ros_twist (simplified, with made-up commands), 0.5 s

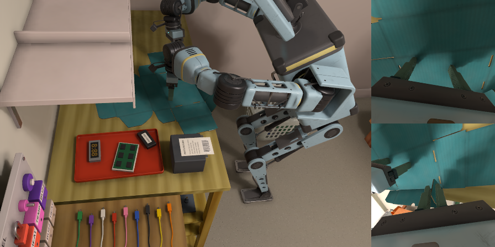R 551 -143 90, -14 28 -95, 23 -92 -31, 13. L 580 15 15, 1 0 -100, -9 -100 0, 80. Base. Camera 690 1017 936, -13 -66 -74, -99 9 9

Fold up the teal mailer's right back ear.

right_twist: {linear: {x: 0.190, y: -0.049, z: -0.066}, angular: {x: -0.25, y: -0.16, z: 0.02}}
right_gripper: {position: 0.040}
left_twist: {linear: {x: 0.000, y: 0.000, z: 0.000}, angular: {x: 0.00, y: 0.00, z: 0.00}}
left_gripper: {position: 0.080}
cmd_vel: {linear: {x: 0.000, y: 0.000}, angular: {z: 0.000}}
